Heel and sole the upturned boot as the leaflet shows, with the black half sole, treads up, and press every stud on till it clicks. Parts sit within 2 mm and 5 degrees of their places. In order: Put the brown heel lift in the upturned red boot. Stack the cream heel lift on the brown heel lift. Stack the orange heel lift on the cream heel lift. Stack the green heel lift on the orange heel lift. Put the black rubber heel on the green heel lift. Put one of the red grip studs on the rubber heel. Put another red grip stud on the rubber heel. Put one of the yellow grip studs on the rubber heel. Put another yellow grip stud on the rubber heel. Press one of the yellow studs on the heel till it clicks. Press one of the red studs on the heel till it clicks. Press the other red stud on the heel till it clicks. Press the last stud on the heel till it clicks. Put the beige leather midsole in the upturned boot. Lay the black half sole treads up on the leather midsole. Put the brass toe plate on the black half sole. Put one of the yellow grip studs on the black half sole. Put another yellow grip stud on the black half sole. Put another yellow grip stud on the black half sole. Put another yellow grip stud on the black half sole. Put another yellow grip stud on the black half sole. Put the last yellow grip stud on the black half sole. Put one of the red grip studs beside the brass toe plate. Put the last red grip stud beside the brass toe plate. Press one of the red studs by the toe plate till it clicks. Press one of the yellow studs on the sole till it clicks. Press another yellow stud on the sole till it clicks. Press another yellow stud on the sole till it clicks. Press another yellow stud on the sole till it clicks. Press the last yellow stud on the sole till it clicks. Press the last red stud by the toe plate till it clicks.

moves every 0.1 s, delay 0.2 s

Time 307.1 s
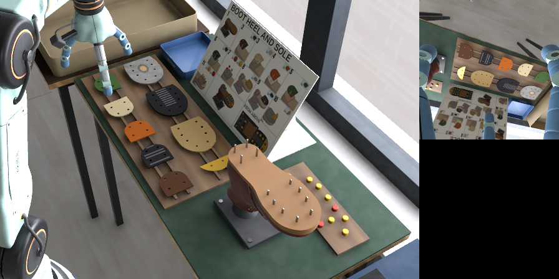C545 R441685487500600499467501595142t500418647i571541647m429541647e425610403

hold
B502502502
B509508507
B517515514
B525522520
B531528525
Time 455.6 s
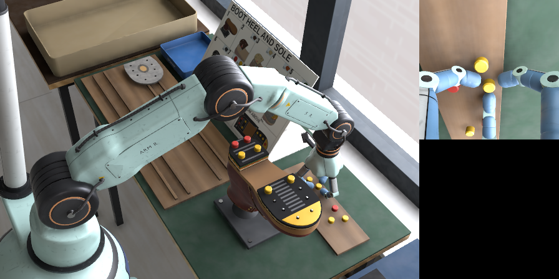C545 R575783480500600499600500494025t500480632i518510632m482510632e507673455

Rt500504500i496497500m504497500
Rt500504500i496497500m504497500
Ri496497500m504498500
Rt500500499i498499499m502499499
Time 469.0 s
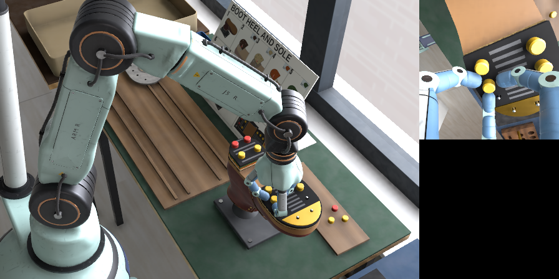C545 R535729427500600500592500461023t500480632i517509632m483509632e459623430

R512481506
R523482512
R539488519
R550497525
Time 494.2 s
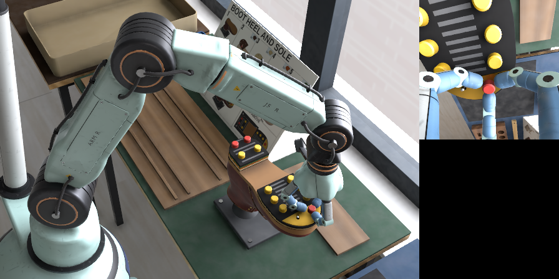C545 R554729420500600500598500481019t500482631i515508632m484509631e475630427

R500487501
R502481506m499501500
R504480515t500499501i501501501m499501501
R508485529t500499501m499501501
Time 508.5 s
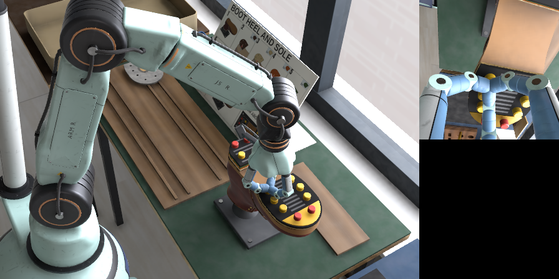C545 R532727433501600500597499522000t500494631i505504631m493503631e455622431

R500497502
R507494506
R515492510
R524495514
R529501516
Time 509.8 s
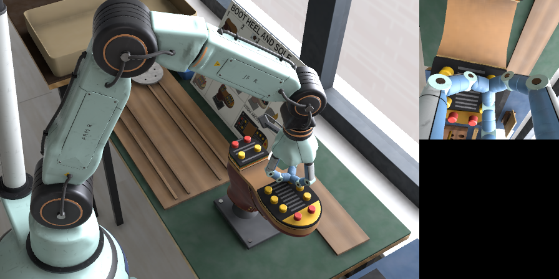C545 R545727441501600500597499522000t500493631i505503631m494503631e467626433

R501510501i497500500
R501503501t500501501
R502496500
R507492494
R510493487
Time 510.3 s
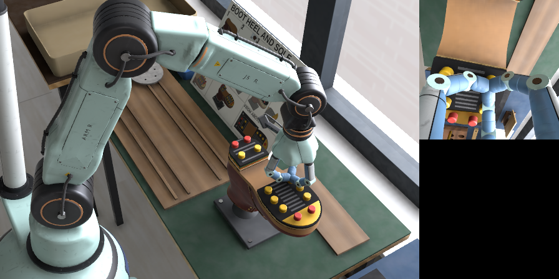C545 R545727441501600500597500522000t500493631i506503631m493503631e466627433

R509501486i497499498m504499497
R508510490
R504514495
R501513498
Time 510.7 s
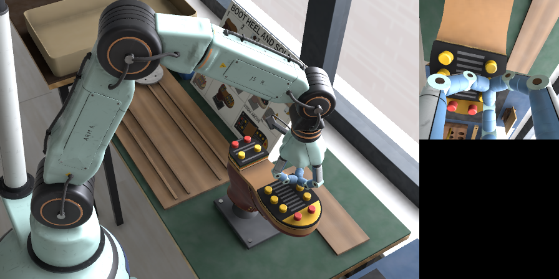C545 R548725437500600500597500522000t500492632i506504633m493504633e468627432

R500512499t500504499i494498497m506498497
R501512499t500506498i490495495m510496495
Rt500507498m510495495
hold
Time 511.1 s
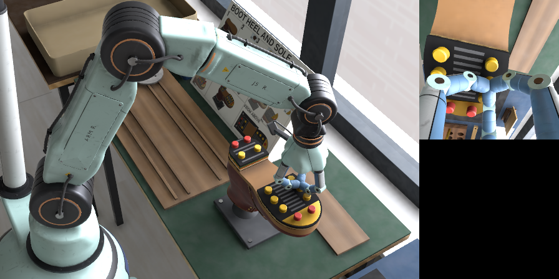C545 R549727436501600500597499522000t500493630i507504631m494503631e470628432

R500510499i489494495
R501503499
R501496497m510494494
R504493491t500507496m511494493
R507493485
R507501485i490494492
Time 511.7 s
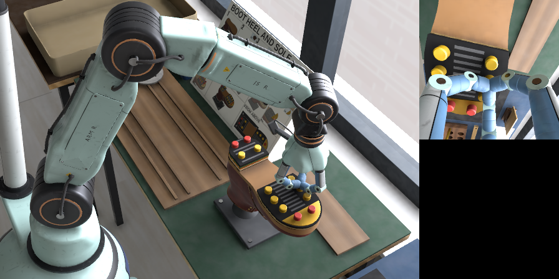C545 R550726435500600500597500522000t500494632i506504632m494503633e470628432

R504507490
R502505496
hold
R500500500
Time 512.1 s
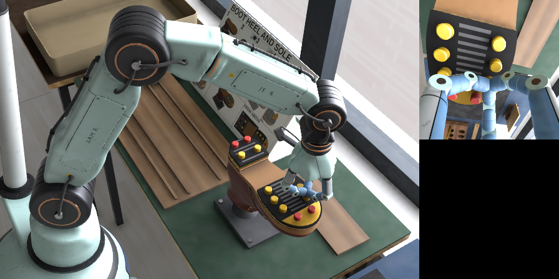C545 R552726430500600500597500522000t500494632i506504633m494503633e472629430

R500501500t500505497i492495495m508495495
R501502499t500502499i496498498m504498498
R501506498m504499498
R501512499t500502499i497498498
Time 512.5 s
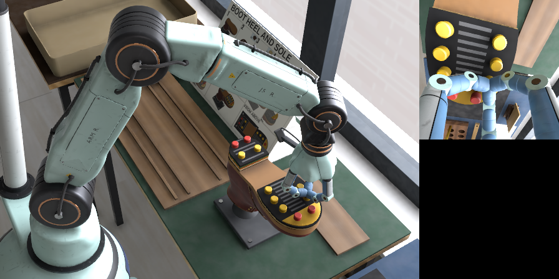C545 R552726430500600500597500522000t500494632i506504633m494503633e472629430

R500514499t500502499
Rt500504498i493496496m507497496
Rt500507497i490494494m510495494
hold
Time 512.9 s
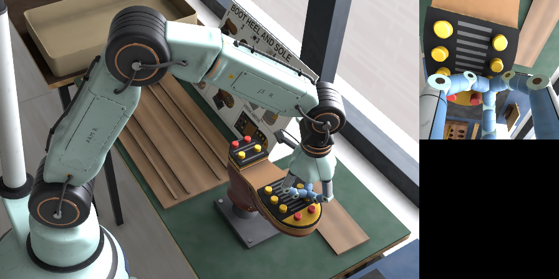C545 R552727429501600500597499522000t500493631i506504631m494503632e472629430

hold
R501506499
R501497499t500507497i489494494m510494494
R502492492
R503490483t500507496
R502495480m511494492
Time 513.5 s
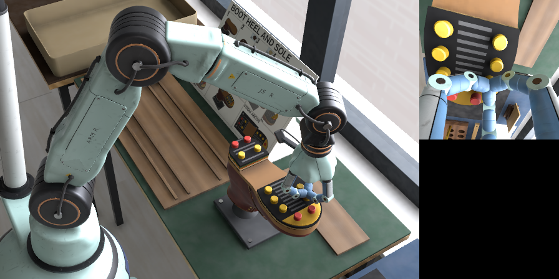C545 R552726429500600500597500522000t500494632i506504632m494503632e472629430

R502505482
R502512488
R501515495
R500514498
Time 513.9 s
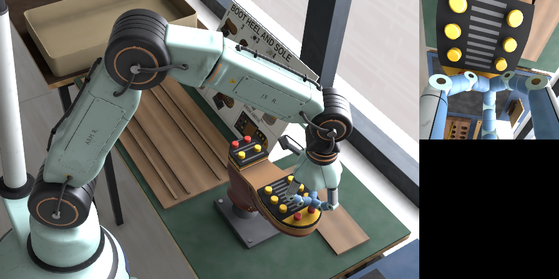C545 R553725422500600500597500522000t500494632i506504633m494503633e473629428

hold
hold
R500510499
R500501499t500503500i493496497m506496497
R499490498t500488509i508505507m491505507
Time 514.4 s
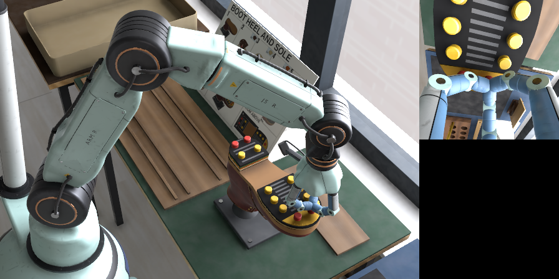C545 R554726421501600500597499522000t500494631i506504631m495503632e473629428

R497477497t500473512i525514512m474515512
R494467497t500471512i530517512m469518512
R490465495t500475506i525514508
R487467492
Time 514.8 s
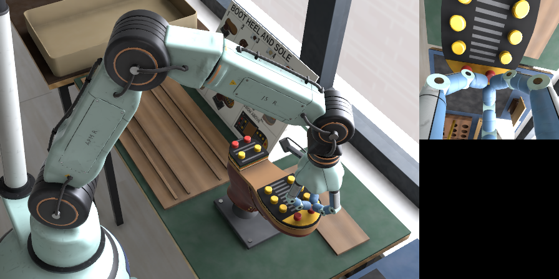C545 R553721420500600500597500522014t500484639i512507638m487507638e471628427

R483470490
R479474488
R475477486t500497500
R475480485
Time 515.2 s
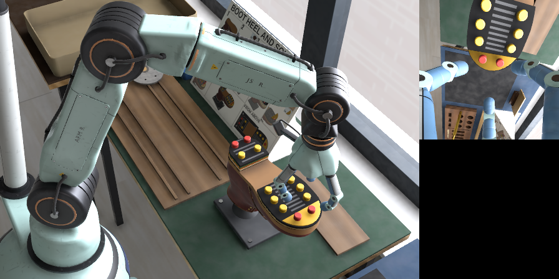C545 R548707417501600500597499522067t500459645i536521646m463521646e463624427

R477484486
R481489488
R488494493
hold
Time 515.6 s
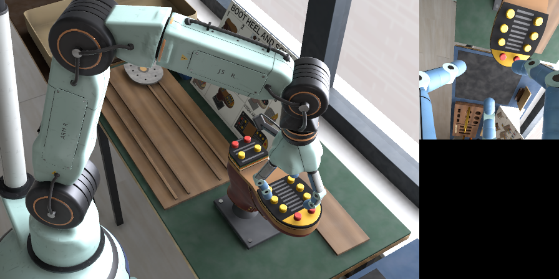C545 R537698411501600500597499522070t500457645i537521646m463522646e452621427

hold
hold
hold
hold
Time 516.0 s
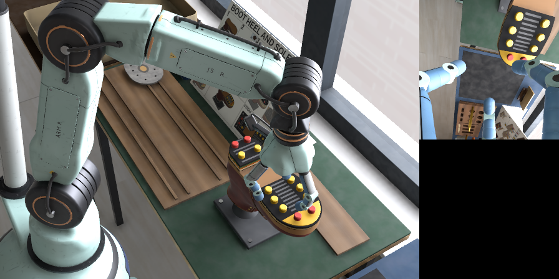C545 R534697409500600500597500522070t500457645i537521646m463522646e450620428

hold
hold
hold
hold
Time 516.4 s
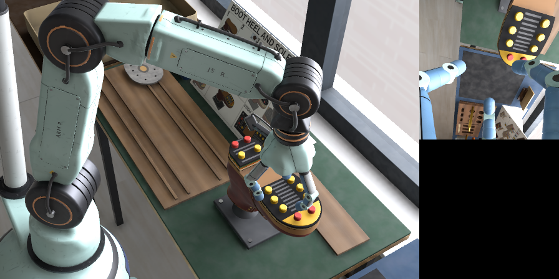C545 R534697409500600500597500522070t500457645i537521646m463522646e450620428

hold
hold
hold
hold
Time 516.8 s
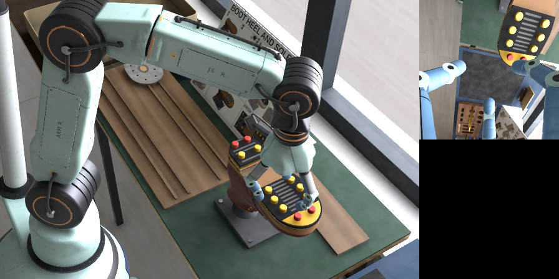C545 R534697409500600500597500522070t500457645i537521646m463522646e450620428

done
